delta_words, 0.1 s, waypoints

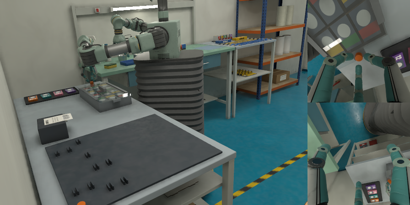R -265 279 1861, 0 100 -1, -26 -1 -97, 142, tips 0 -82 147, 71 41 147, -71 41 147. L -443 382 1595, 0 100 0, -85 0 -53, 31, tips 0 23 146, 20 -12 147, -20 -12 147. Base. Camera 478, -3 34 94, 100 8 0

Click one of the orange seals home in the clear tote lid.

R down 1 ccw 1 L down 12 tipaway 0 open 1t500500501i500500500m500500500 B500500500
